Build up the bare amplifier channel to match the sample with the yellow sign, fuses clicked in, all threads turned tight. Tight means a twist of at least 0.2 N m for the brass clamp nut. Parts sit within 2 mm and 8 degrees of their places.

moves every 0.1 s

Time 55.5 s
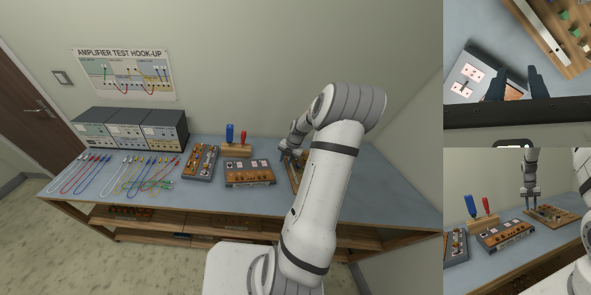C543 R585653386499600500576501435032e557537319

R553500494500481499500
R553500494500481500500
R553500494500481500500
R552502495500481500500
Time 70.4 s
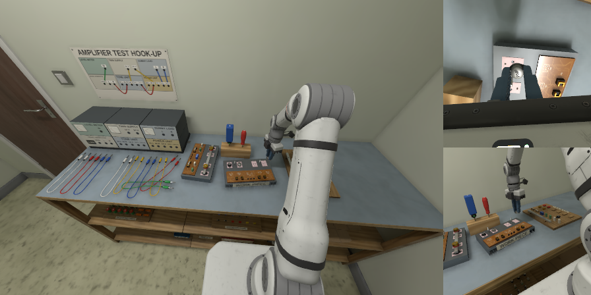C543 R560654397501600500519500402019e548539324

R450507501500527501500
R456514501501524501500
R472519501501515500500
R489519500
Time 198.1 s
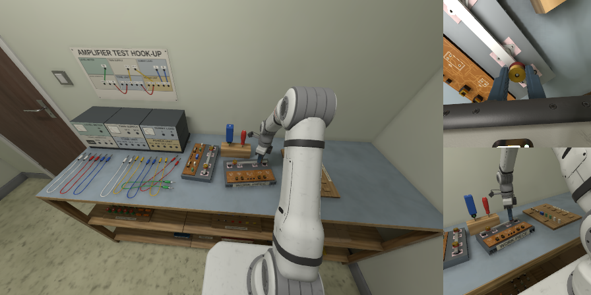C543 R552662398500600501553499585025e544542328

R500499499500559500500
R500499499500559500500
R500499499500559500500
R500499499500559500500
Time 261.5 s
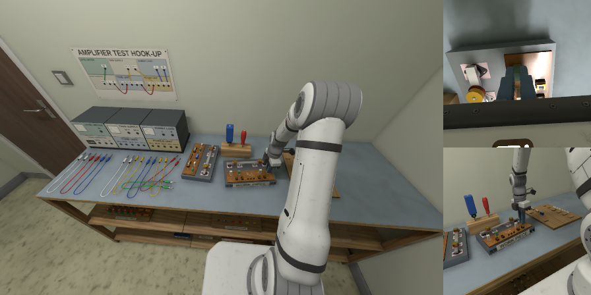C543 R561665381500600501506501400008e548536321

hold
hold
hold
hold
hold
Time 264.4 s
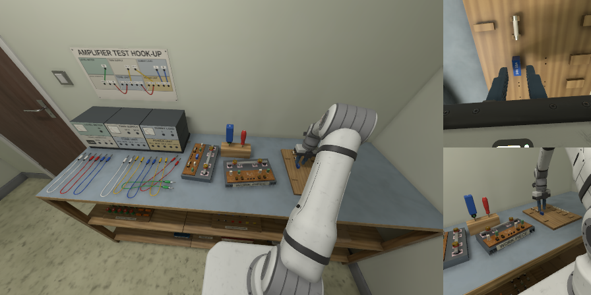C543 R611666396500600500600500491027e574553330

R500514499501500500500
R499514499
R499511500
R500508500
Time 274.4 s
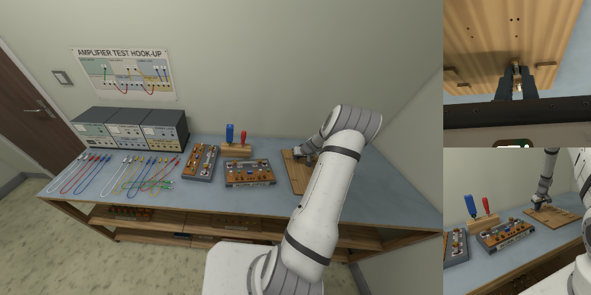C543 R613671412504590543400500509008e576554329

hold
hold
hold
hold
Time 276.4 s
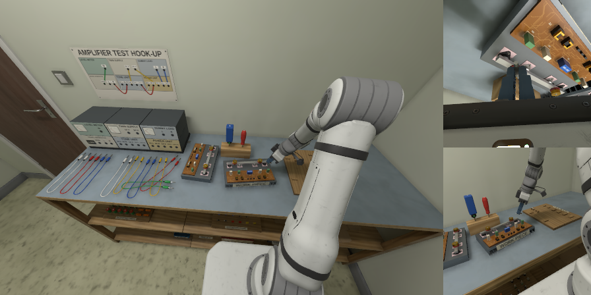C543 R557653388467591527439501421005e555532313

R450500476499474501500
R451500476499473500500
R451499477500473500500
R451500477500474501500
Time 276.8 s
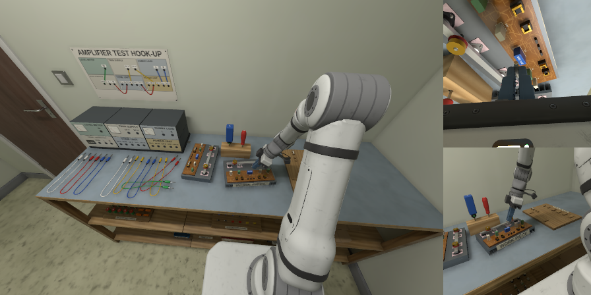C543 R535653378460591511475501403005e546529311

R454505478500476501500
R459511480500478501500
R475516488500486500500
R491517495500495500500
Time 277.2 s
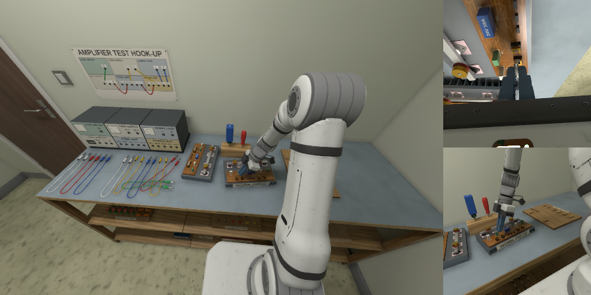C543 R519657370458591499505501400005e540530314

R499512499
R500506500500500500500
hold
hold
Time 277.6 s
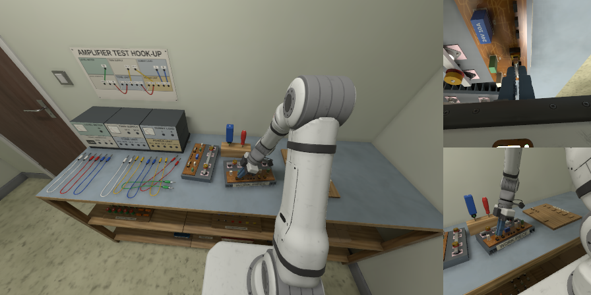C543 R518661369458591498506501400005e539532317

hold
R500501500
R500503500
R500505500
R500506500
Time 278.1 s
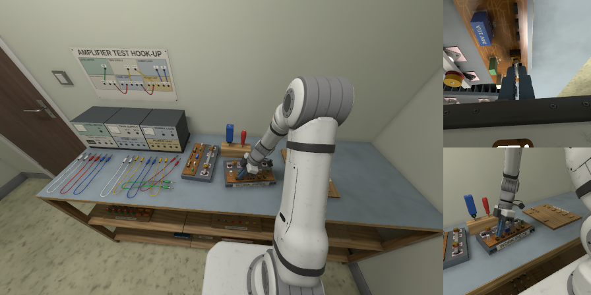C543 R518662369458591498506501400005e539533318

R500506500
R500506500
R500505500
hold
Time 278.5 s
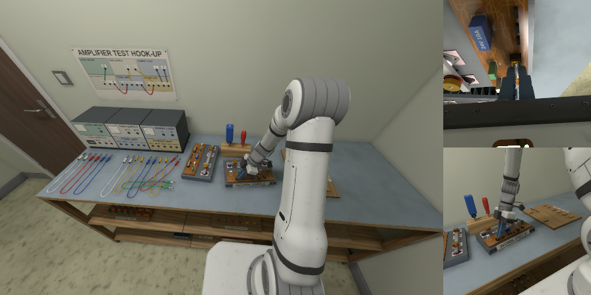C543 R518664370458591498506501400005e540534319

hold
hold
R500500500
R500498500
hold
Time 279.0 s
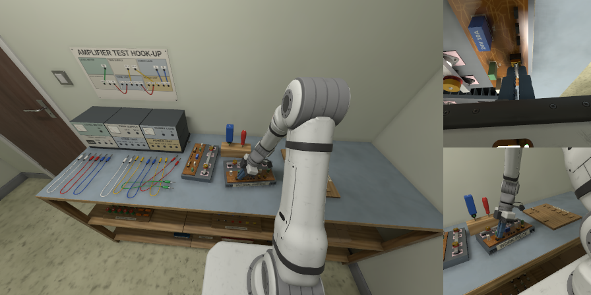C543 R518664369458591498506501400005e539534319

hold
R500499500
R500500500500500501510
hold
hold
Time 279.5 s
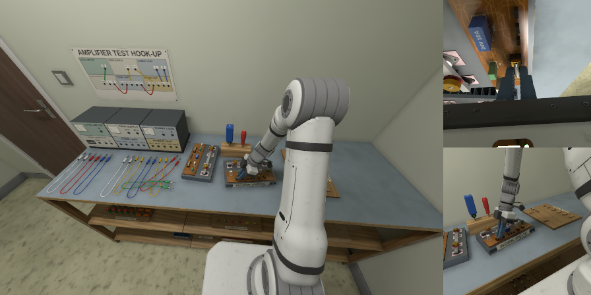C543 R518664370457590498506501400013e540534319

hold
hold
hold
R500493499
R501485500500500500503
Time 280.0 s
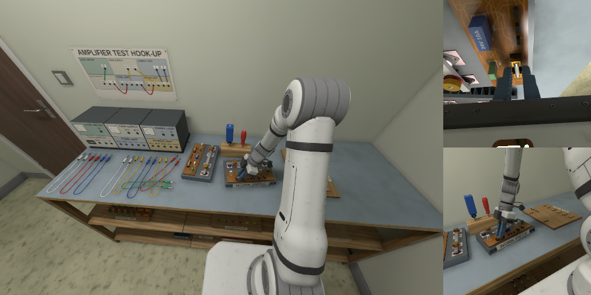C543 R518664369457590498506501400015e540533318

R506475503500503500500
R513471508500507500500
R527481517500514500500
R540494526500521500500
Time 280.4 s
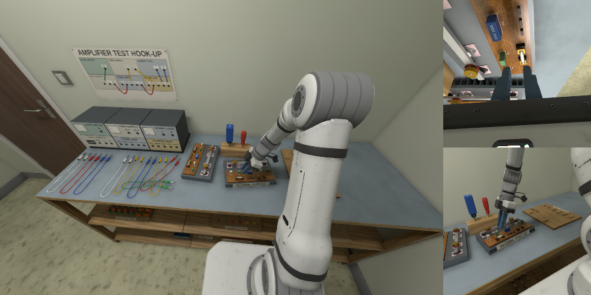C543 R522653372457590502498501400018e542529312

R546500529499524500500
R547500529499525499500
R547500529500525499500
R548500529501525500500
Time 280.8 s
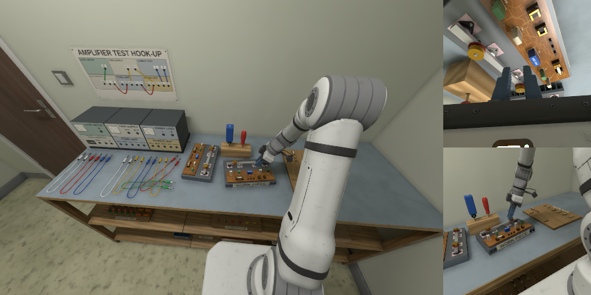C543 R543653384461591516463500407018e551532315

R548501529500525500500
R548500529500525499500
R548500529500525499500
R549500528500525499500
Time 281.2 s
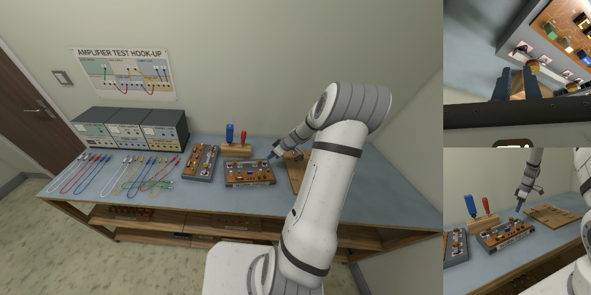C543 R566653399470591530428500431018e559536318

R548500528500525499500
R548500528501525499500
R549500528501526499500
R549500528500525499500
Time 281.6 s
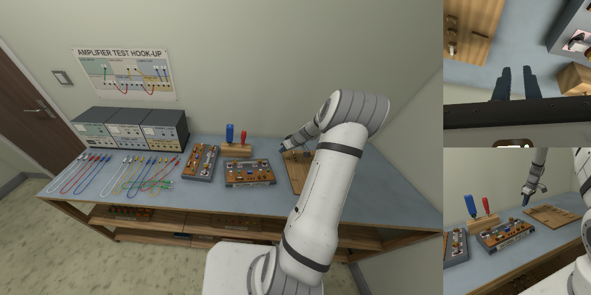C543 R588653411484591539407500463018e565542322

R549500528500525499500
R548502527500525499500
R543512524501522500500
R536522520501518500500
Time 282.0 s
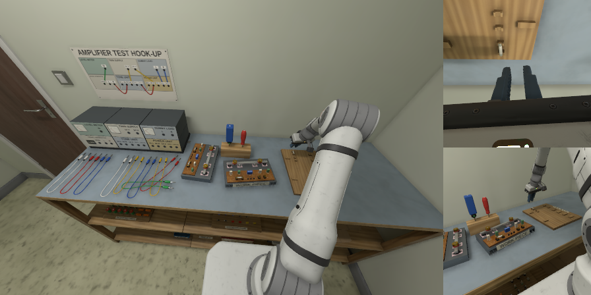C543 R609655422498591542400499498018e572551329

R521524512500511499500
R507520505500505499500
R500513500
R500507500
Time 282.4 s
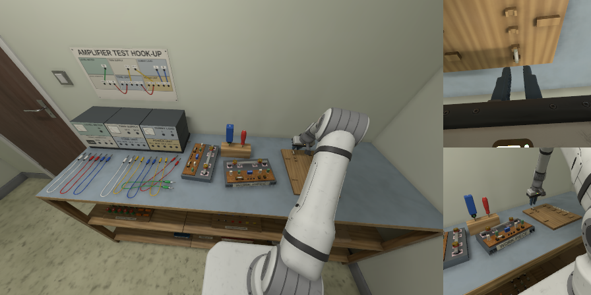C543 R614663425503591542400499509018e575558333

hold
R499500500
hold
hold
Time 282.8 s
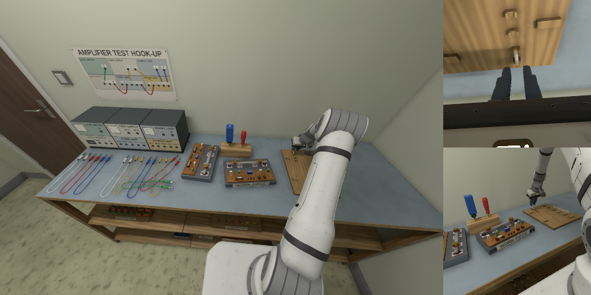C543 R614664425503591542400500509018e575559333

R500504500
R500508500
R500511500501500500500
R500511499
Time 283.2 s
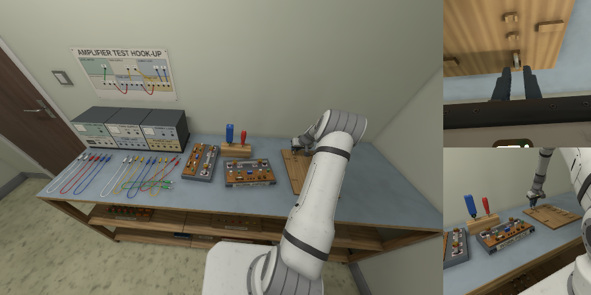C543 R614667425503590543400500509018e576560334

R500510499
R500507500
hold
hold
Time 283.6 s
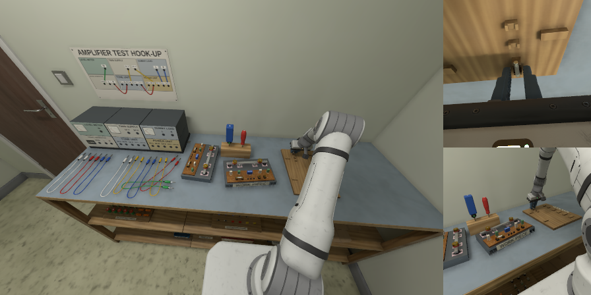C543 R614670425503590543400500509018e576562335

R500499499500499500482
R500500500
R500500500
hold
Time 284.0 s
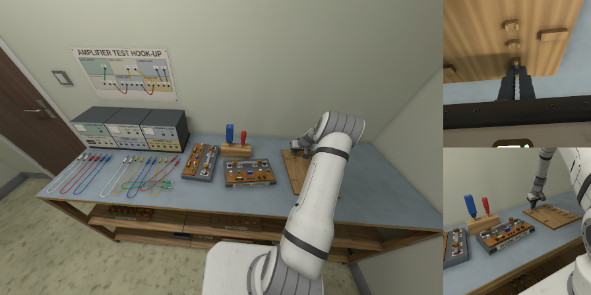C543 R614670425503590543400500508006e577562335

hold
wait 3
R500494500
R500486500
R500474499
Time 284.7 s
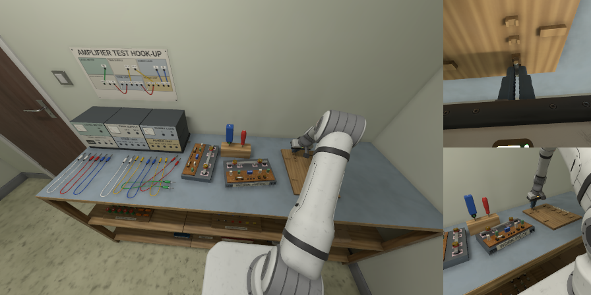C543 R614669425503590543400500508006e576560334

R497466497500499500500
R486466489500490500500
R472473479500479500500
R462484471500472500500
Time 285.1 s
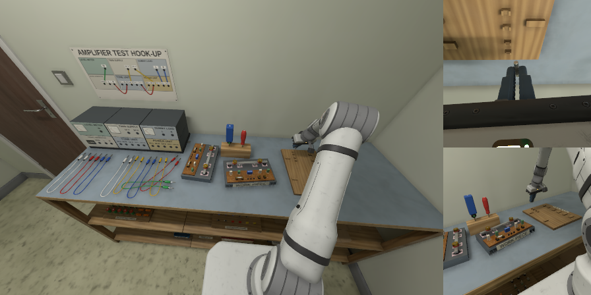C543 R608654421497590543400500493006e572550327

R456495466499468500500
R454500464499466501500
R454500463499465501500
R454500463500465501500
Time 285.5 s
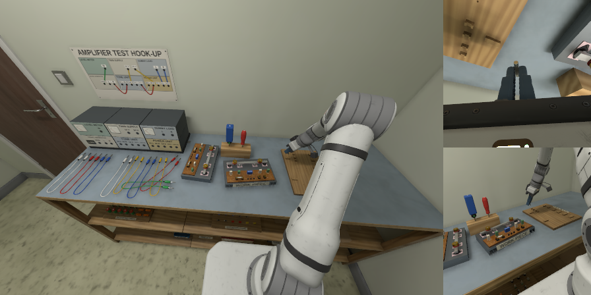C543 R589653405478591536416501446006e568541320

R454500463500466501500
R455500462499466501500
R455500461499465500500
R455500462499465500500
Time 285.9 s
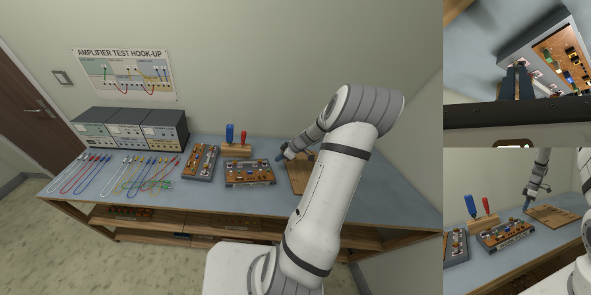C543 R569653389463591521453501412006e562536316

R456501462499466500500
R459505463500467501500
R464510466500470501500
R477516478499481500500
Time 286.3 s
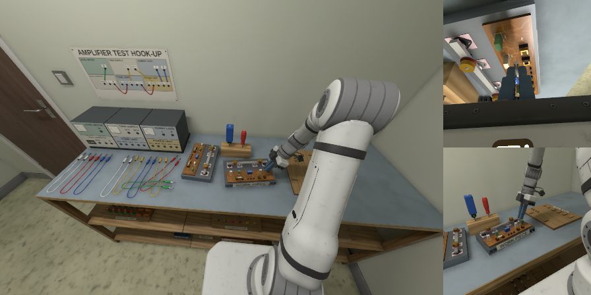C543 R552655374458591501499501400006e555533315

R490518492499492500500
R498513498
R500506500
R500502500
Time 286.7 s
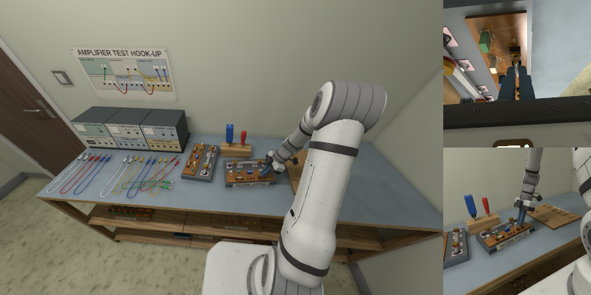C543 R549661371458591498507500400006e555535318

R500501500
hold
hold
R501501500
R501502500
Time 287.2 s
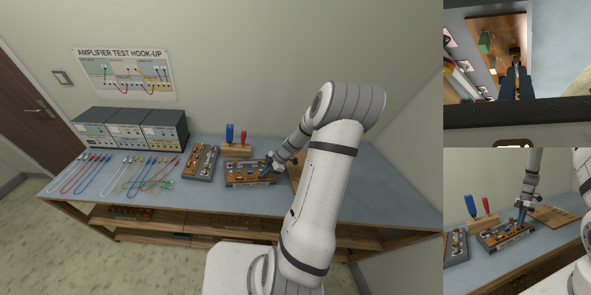C543 R549661371458591498506500400006e555535318

R500504500
R500506500
R500507500
R500507500
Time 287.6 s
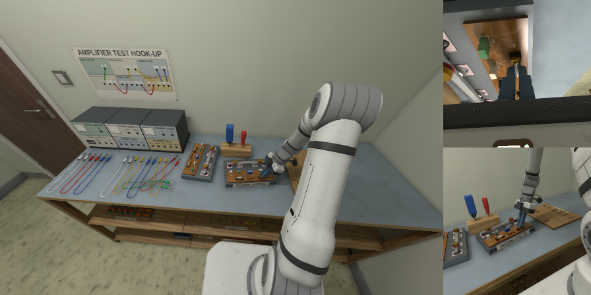C543 R549663371458591498507500400006e556536319

hold
hold
hold
R500500500
R500499500
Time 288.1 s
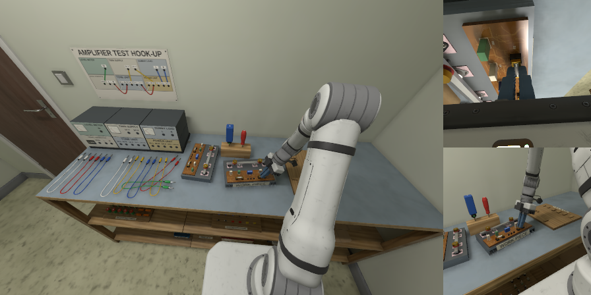C543 R549664371458591498507501400006e556537320

R500498500
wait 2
R500499500
R500500500501500500510
hold
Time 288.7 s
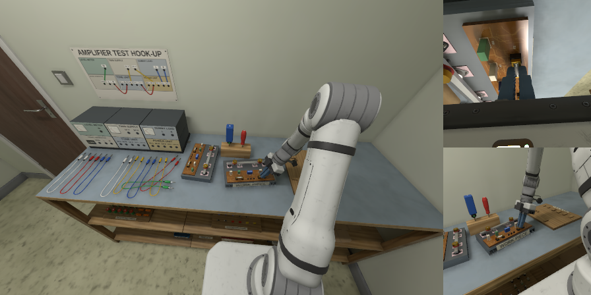C543 R549664371458591498507501400006e556537320

hold
hold
hold
hold
R500493500
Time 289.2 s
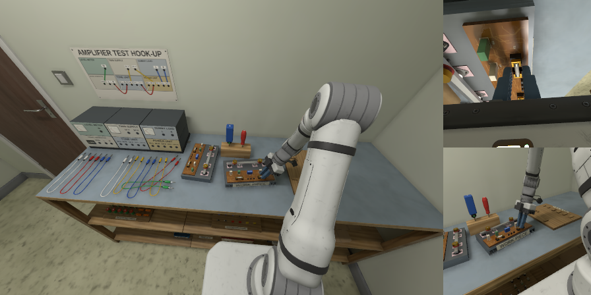C543 R549664371458591498507501400016e556537320

R500485500
R500473499
R500464499500499500540
R498457499500495499540
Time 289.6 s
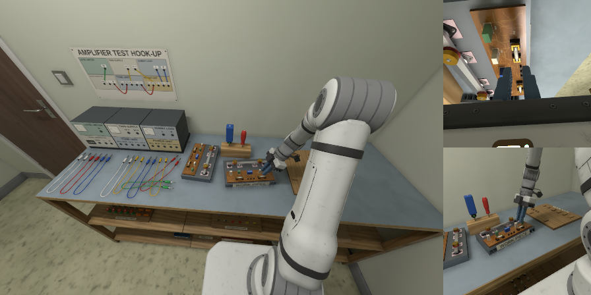C543 R550653371458591498507501400016e553532313

R496456499500489497540
R493465498501479494540
R490478498502470492540
R488486498503465491540
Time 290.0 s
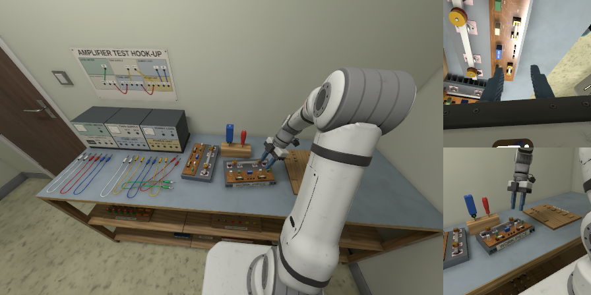C543 R546638371468594489536502407045e547526306

R489489498504464491540
R489489499506465492540
R489490500507465493540
R488490500508465494538
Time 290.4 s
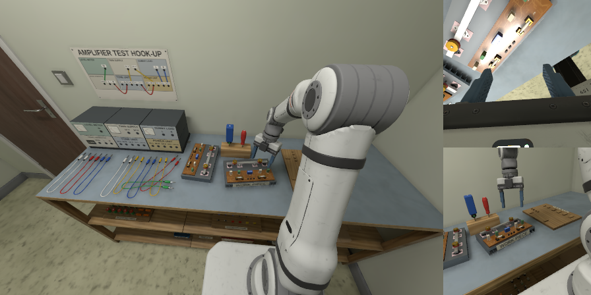C543 R542633370488598486579501439081e540524302

R488489500508466495500
R488489501509466497500
R488490501509468498500
R490492501507475499500
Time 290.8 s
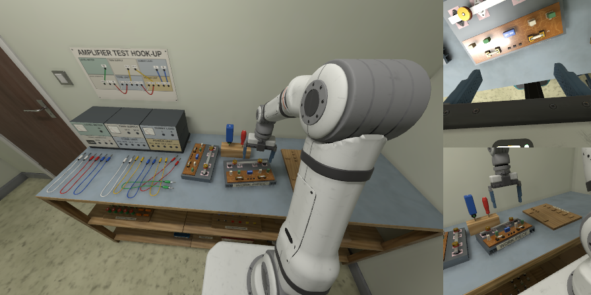C543 R536629370499600496599500486110e536521294

R493495501504484499500
R497498501502492500500
hold
hold
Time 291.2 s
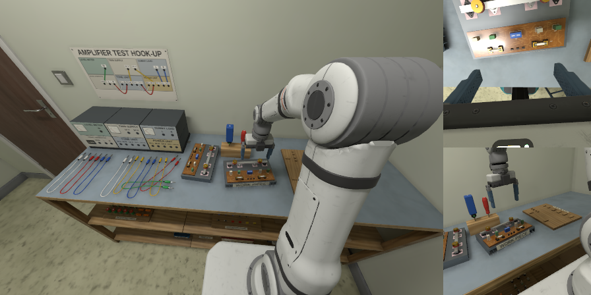C543 R534627371500600500600500502110e535520292

hold
hold
hold
hold
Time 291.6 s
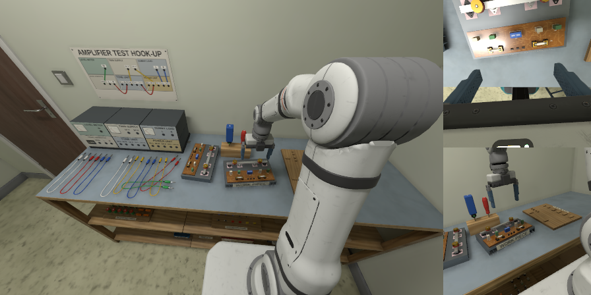C543 R534627371500600500600500501110e535520292

hold
hold
hold
hold
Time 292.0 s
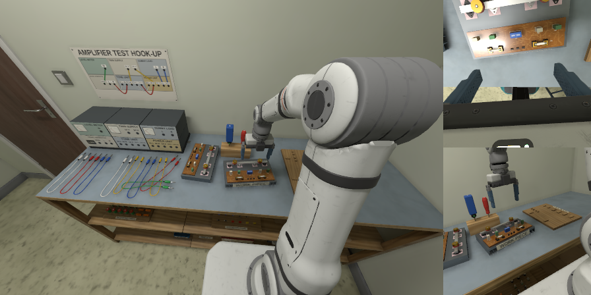C543 R534627371500600500600500501110e535520292

done
